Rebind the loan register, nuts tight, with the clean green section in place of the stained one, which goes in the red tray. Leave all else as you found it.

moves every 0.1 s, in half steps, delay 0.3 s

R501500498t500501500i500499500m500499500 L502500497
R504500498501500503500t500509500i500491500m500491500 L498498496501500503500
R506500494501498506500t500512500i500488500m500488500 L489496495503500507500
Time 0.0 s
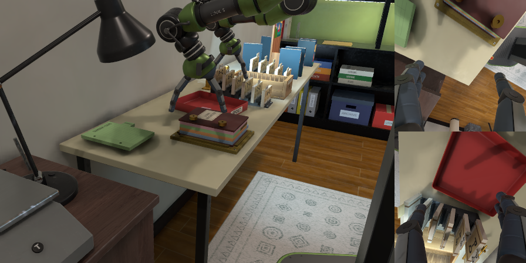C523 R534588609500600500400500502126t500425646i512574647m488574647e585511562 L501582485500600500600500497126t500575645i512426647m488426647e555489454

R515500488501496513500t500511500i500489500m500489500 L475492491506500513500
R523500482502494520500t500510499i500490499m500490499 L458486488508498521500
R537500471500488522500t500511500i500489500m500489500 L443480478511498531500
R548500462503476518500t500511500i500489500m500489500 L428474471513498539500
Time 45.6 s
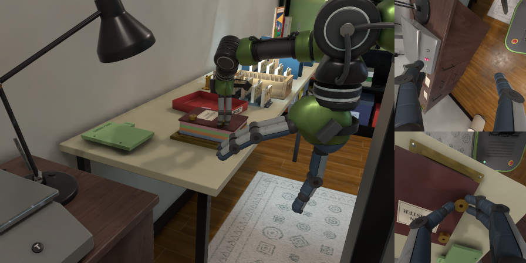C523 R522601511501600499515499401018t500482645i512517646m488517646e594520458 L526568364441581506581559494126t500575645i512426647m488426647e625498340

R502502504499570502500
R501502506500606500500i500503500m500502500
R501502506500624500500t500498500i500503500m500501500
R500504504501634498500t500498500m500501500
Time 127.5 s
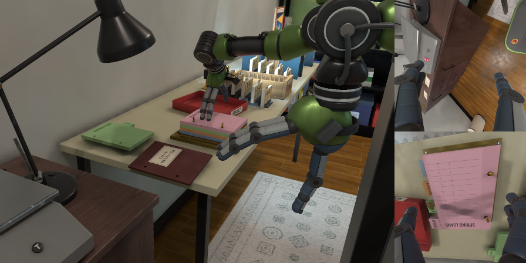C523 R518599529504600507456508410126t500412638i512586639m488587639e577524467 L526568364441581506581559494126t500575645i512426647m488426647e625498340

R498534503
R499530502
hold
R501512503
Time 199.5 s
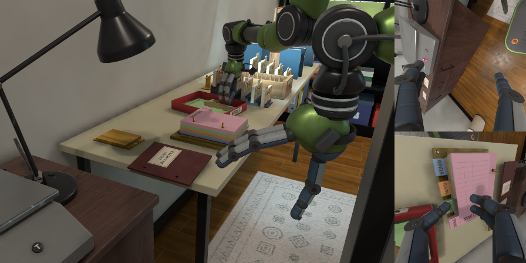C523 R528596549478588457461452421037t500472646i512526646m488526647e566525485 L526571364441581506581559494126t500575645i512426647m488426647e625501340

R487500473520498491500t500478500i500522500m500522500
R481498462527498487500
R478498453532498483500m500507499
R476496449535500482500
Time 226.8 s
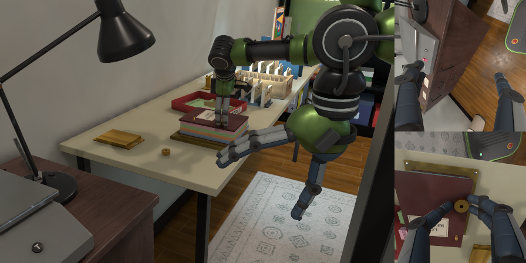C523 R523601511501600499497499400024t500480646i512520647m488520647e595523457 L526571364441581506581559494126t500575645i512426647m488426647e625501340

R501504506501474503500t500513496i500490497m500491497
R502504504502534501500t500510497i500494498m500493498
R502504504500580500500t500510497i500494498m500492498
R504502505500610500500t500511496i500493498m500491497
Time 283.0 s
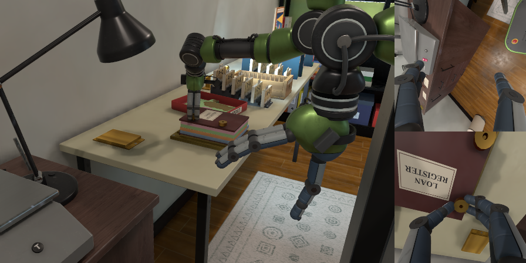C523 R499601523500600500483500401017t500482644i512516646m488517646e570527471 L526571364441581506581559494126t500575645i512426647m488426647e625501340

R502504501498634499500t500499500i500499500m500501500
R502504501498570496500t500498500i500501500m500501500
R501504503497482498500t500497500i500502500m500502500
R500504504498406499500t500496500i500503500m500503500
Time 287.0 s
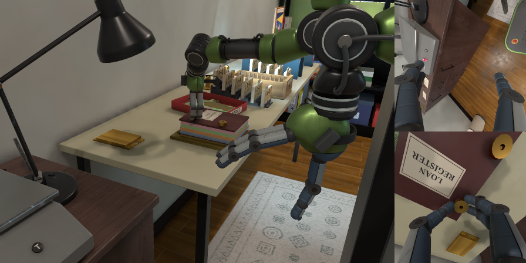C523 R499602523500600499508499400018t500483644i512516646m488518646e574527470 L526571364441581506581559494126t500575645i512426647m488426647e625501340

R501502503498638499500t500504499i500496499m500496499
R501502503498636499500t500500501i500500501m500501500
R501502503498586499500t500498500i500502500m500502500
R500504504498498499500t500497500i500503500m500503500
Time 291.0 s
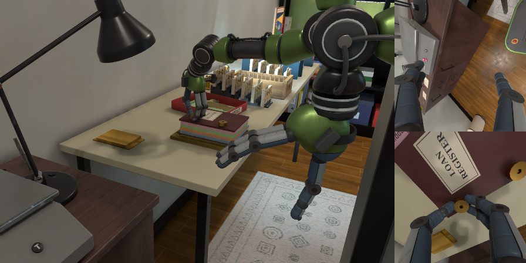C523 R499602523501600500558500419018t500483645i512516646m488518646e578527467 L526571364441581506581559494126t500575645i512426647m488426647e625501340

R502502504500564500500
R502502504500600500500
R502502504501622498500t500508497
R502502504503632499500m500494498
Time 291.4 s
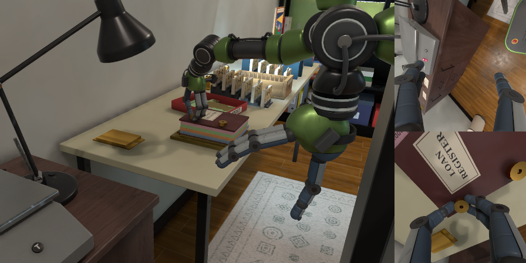C523 R499602523500600500551499414018t500482645i512516646m488518646e577527467 L526571364441581506581559494126t500575645i512426647m488426647e625501340

R502502504503636499500t500509497m500493498
R502502504501636498500t500510497i500493498m500492498
R501502503500636500500t500510496i500492497m500491497
R502502501500638500500t500506498i500495498m500494498
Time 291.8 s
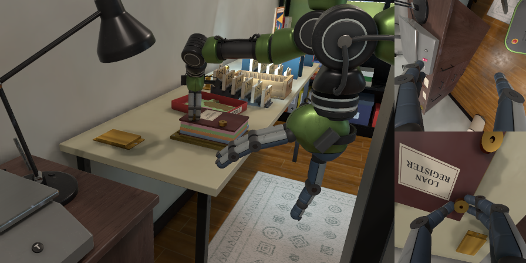C523 R499602523500600499492499400017t500483645i512516646m488518646e571527471 L526571364441581506581559494126t500575645i512426647m488426647e625501340

R502502501500638500500t500501500i500499500m500499500
R501502503499602497500t500498500i500501500m500501500
R500502504497518498500t500497500i500502500m500502500
R500504504498434499500t500496500i500503500m500503500
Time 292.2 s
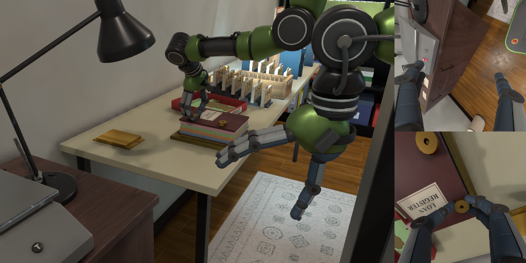C523 R499602523499600500421500439017t500483645i512517646m488518647e560526477 L526571364441581506581559494126t500575645i512426647m488426647e625501340

R500504504497382501500t500494500i500505500m500505500
R500504504497366501500i500505499
R498502503500364500500i500504500
R498504503500364500500t500504500i500495500m500494499
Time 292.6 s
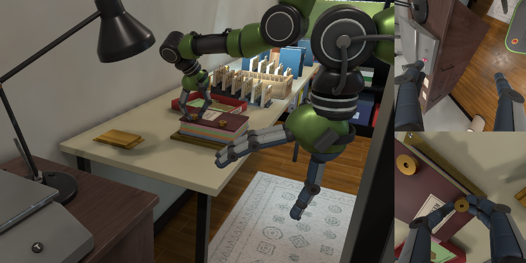C523 R499602523500600500408500461023t500480645i512520647m488520647e556525480 L525571364441581506581559494126t500575645i512426647m488426647e625501340

R498504503499362502500t500504500i500496500m500494499
R499504502499364502500i500495500
R499504502501370503500t500504500i500495500m500495500
R499504502501390503500t500501500i500498500m500499500
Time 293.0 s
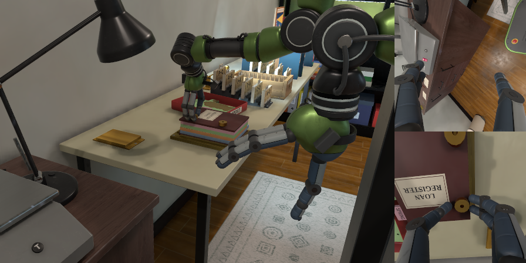C523 R499602523501600500466500406030t500476645i512524646m488524647e567527473 L526571364441581506581559494126t500575645i512426647m488426647e625501340

R501504503501460503500t500505499i500496499m500496499
R501504503499538502500t500508496i500494497m500493497
R501504503499598502500t500509496i500493497m500492497
R502504504500626500500t500508497i500495498m500493498
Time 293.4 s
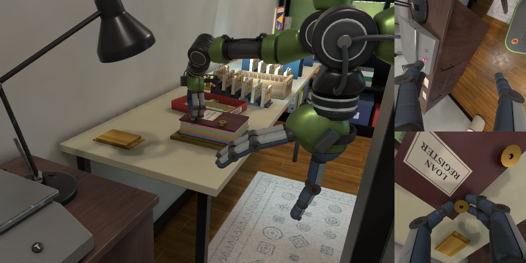C523 R499602523501600500542499409020t500481645i512518647m488519647e577527468 L526571364441581506581559494126t500575645i512426647m488426647e625501340

R502502504503634499500t500507498i500496499
R502502504503638499500t500508498i500495499m500493498
R501502503503636499500t500509497i500494498m500491497
R501502503500638500500t500508497
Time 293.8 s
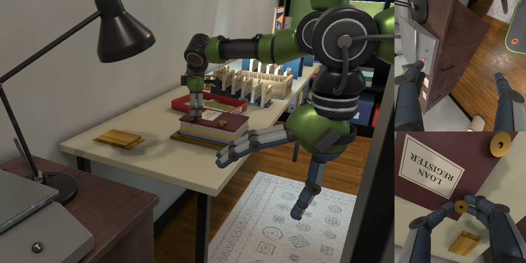C523 R499602523500600499494499400017t500483644i512516645m488518646e570527472 L526571364441581506581559494126t500575645i512426647m488426647e625501340

R501502503498636499500t500503499i500497499m500496499
R501502503498634499500t500499500i500501500m500501500
R501502503499570497500t500498500i500502500m500502500
R500504504498482499500t500497500i500503500m500503500
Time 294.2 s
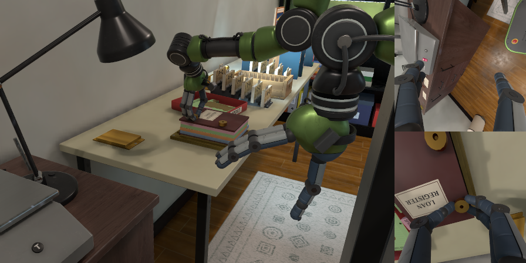C523 R499602523499600500422500437017t500483644i512517646m488518646e558525478 L526571364441581506581559494126t500575645i512426647m488426647e625501340

R500504504497408501500t500495500i500503500m500504500
R498504503497374501500t500496500
R501504503500364500500t500498500i500502500m500502500
R498504503500362500500t500499501i500499500m500498500
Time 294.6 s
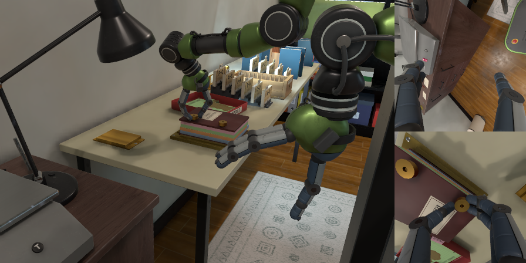C523 R499602523500600500408500462023t500481644i512520646m488521646e557525479 L525571364441581506581559494126t500575645i512426647m488426647e625501340

R498504503500362500500t500502501i500496500m500495500
R498504503499364502500
R498504503499368502500t500504500i500496500m500495500
R499504502498374503500t500502500i500501500m500499500
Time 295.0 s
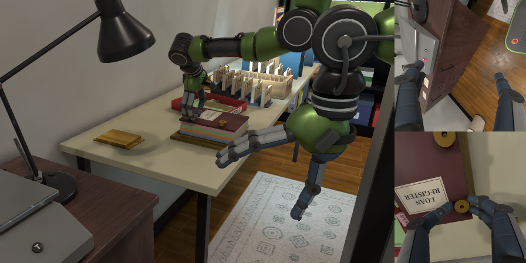C523 R499602523501600499464500407027t500477645i512521646m488522646e568527473 L526571364441581506581559494126t500575645i512426647m488426647e625501340

R498502503501414503500t500503499i500498499m500498499
R501502503501492503500t500506498i500495499m500495498
R501504503501566503500t500510496i500492498m500491497
R502504504501612503500t500507497i500494498m500493497
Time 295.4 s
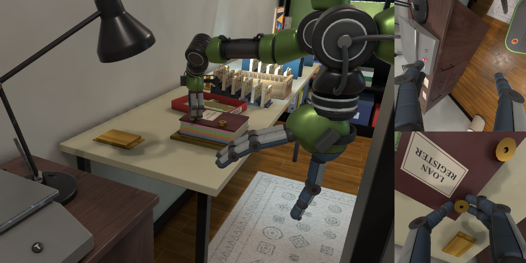C523 R499602523502600499541499409021t500481645i512519646m488518647e577527468 L526571364441581506581559494126t500575645i512426647m488426647e625501340

R502504504502630501500t500507498i500496499m500494498
R502502504501636498500
R501502503501636498500t500508498i500495499m500493498
R501502503501636498500t500509497i500493498m500491498
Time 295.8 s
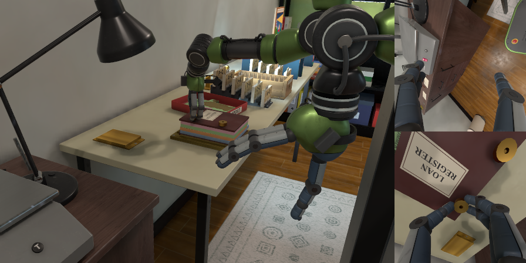C523 R499602523500600499516499401018t500482644i512516646m488517646e574527469 L526571364441581506581559494126t500575645i512426647m488426647e625501340

R501504503500636500500t500506498i500495498m500493498
R501504503500638500500t500502499i500498499m500498499
R501502503498616499500t500499500i500501500m500501500
R500502504499536497500t500497500i500502500m500503500
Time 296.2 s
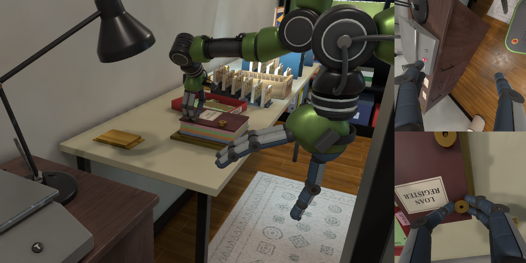C523 R499602523500600500431500428017t500483644i512517646m488518646e560526477 L526571364441581506581559494126t500575645i512426647m488426647e625501340

R500504504498448499500t500496500i500503500m500503500
R500504504497388501500t500495500i500504500m500504500
R500504504497368501500
R500502504500364500500i500503500
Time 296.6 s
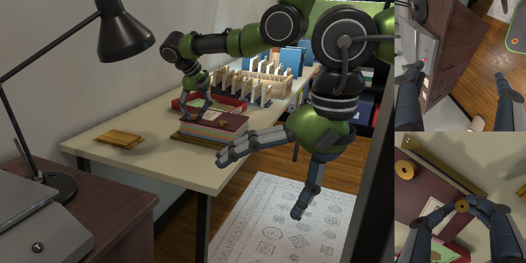C523 R499602523500600501403500475021t500482645i512519646m488520647e554524481 L526571364441581506581559494126t500575645i512426647m488426647e625501340

R498504503500364500500t500503501i500496500m500495500
R498504503500364500500t500503501i500496500m500495500
R496504502499364502500t500503501m500495500
R497504501499370502500t500504500i500496500m500499500
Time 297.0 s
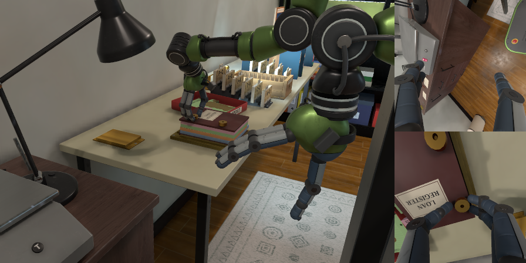C523 R499602523501600499453500412029t500477645i512523646m488523647e566527474 L526571364441581506581559494126t500575645i512426647m488426647e625501340

R499504502499380502500t500502499i500499500m500498499
R501504503501444503500t500505498i500496499m500495498
R500504504501524503500t500509496i500494498m500492497
R501504503501590503500t500510496i500493497m500491497
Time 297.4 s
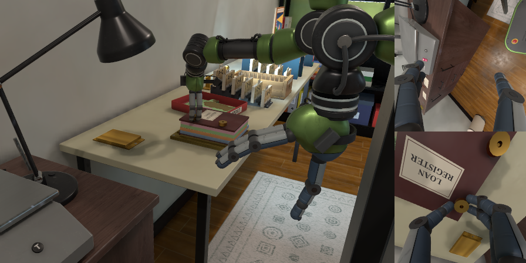C523 R499602523502600499523499403022t500480646i512519646m488519647e575527469 L526571364441581506581559494126t500575645i512426647m488426647e625501340

R502504504501622503500t500509497i500495498m500492498
R502502504502634501500t500506498i500497499m500494498
R502502504501636498500t500507498i500496499m500493498
R501502503501636498500t500508498i500495499m500491498
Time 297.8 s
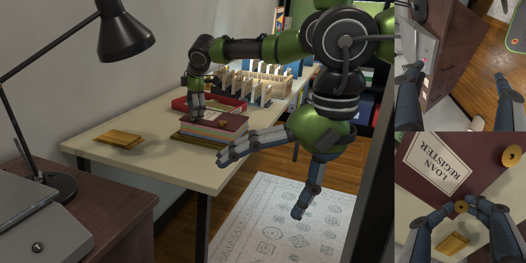C523 R499602523501600499518499402017t500483644i512516645m488518646e574527470 L526571364441581506581559494126t500575645i512426647m488426647e625501340

R501502503501636498500t500509497i500494498m500490497
R501502503500638500500t500504499i500497499m500495499
R501502503498638499500t500499500i500499500m500500499
R501502503498588499500t500498500i500501500m500502500
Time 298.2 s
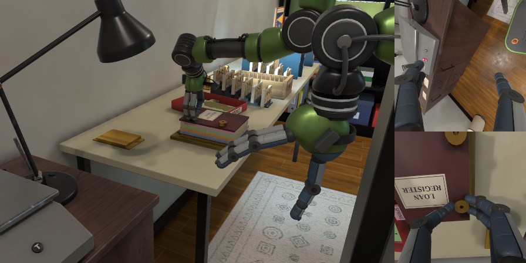C523 R499602523500600500440500420017t500483645i512517646m488518646e562526476 L526571364441581506581559494126t500575645i512426647m488426647e625501340

R500502504498498499500t500497500i500503500m500503500
R498504503498418499500t500496500i500503500m500503500
R498504503497376501500t500496500i500503500m500503500
R500504504500366500500
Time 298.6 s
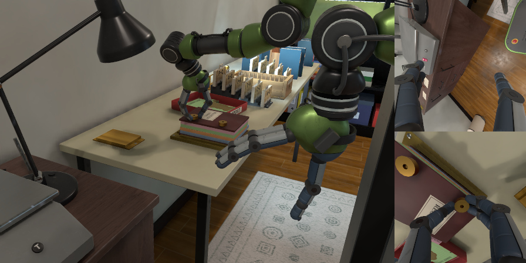C523 R500602523500600500403500474020t500482645i512518646m488520647e554525481 L526571364441581506581559494126t500575645i512426647m488426647e625501340

R500504504500364500500t500497500i500502500m500502500
R498504503500364500500t500503501i500496500m500495500
R498504503499362502500t500503501
R498504503499366502500
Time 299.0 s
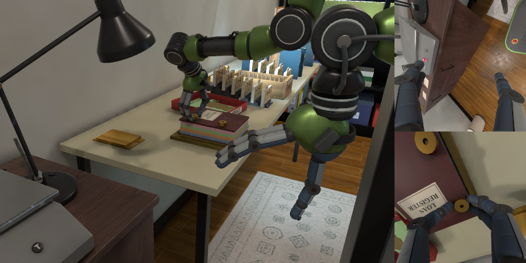C523 R499602523500600499434500425027t500478645i512521646m488523647e561526476 L526571364441581506581559494126t500575645i512426647m488426647e625501340

R499504502499372502500t500501500i500500501m500499500
R499504502501390503500t500503499i500498499m500498499
R499504502501428503500t500507497i500495498m500495498
Rt500511496i500492497m500492497
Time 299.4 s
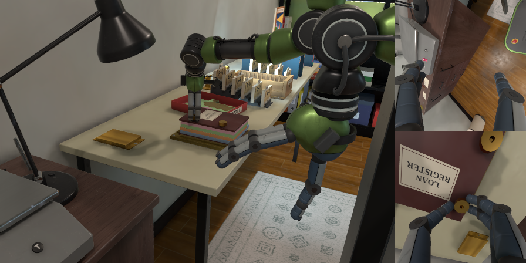C523 R499602523501600499511499401022t500480646i512519646m488519647e573527470 L526571364441581506581559494126t500575645i512426647m488426647e625501340

hold
R500502504i500494498m500491497
Rt500506498i500496499m500494498
Rt500505498
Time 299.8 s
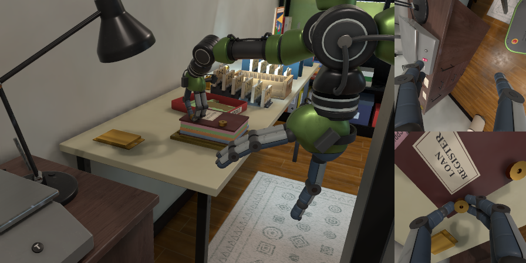C523 R499602523501600501557500418018t500482645i512517646m488518646e578527467 L526571364441581506581559494126t500575645i512426647m488426647e625501340

R501502503499512502500
R501502503497548501500
R502502504500586500500
R502502504500614500500
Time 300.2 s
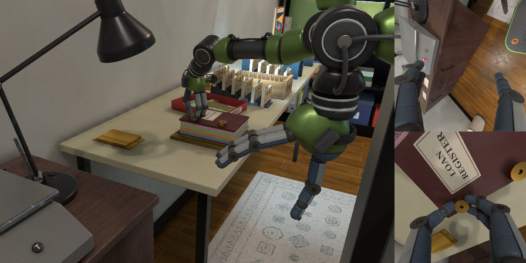C523 R499602523501600500558500418018t500483644i512517646m488518646e578527467 L526571364441581506581559494126t500575645i512426647m488426647e625501340

R502502504503628499500t500507498i500495499m500493498
R502502504501634498500t500509497i500495498m500492498
R501502503501636498500t500510497i500494498m500491498
R501502503501638498500t500509497i500493498m500491497
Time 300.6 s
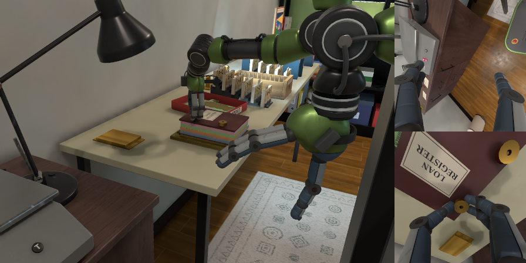C523 R499602523500600499510499401018t500482644i512516646m488518646e573527470 L526571364441581506581559494126t500575645i512426647m488426647e625501340

R501502503501638498500t500507497i500494498m500492497
R501502503500638500500t500503499i500498499m500497499
R501502503498626499500t500499500i500501500m500501500
R501502503498552499500t500498500i500502500m500502500
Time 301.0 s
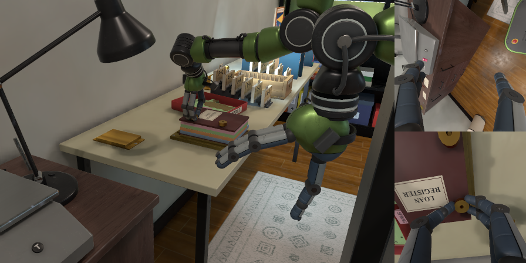C523 R499602523500600500442500419017t500483644i512516646m488518646e564526475 L526571364441581506581559494126t500575645i512426647m488426647e625501340

R500504504498464499500t500497500i500503500m500503500
R500504504498396499500t500496500i500504500m500504500
R500504504497370501500t500496500m500504500
R501504503500364500500
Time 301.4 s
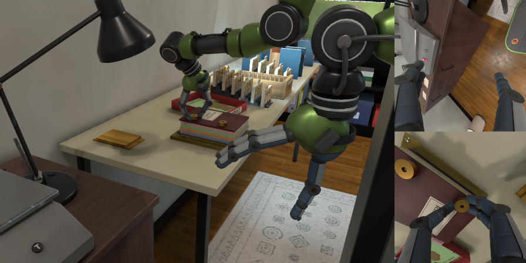C523 R499602523500600500403500475020t500482645i512518646m488520647e554524481 L526571364441581506581559494126t500575645i512426647m488426647e625501340

R499504502499364502500t500502501i500498501m500496500
R498504503499364502500i500496501
R498504503499364502500i500496500m500495500
R498504503501368503500t500504500i500495500m500495500
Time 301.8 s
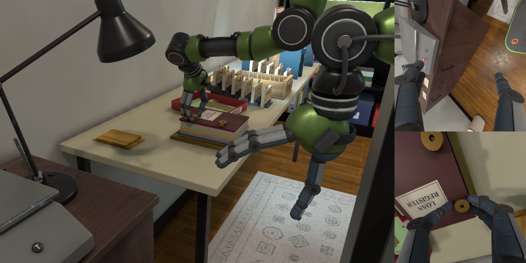C523 R499602523501600499449500414028t500478645i512522646m488524647e566527474 L526571364441581506581559494126t500575645i512426647m488426647e625501340

R497504501501374503500t500503499i500497499m500498499
R499504502501430503500t500506497i500495498m500495498
R501504503501510503500t500510496i500493497m500493497
R502504504499578502500t500509497
